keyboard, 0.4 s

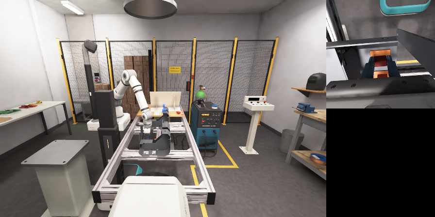R -129 608 1041, 1 100 -1, 1 1 100, 27. Base. Camera 638, 0 30 96, 100 0 0

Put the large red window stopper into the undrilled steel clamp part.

> f1 z13
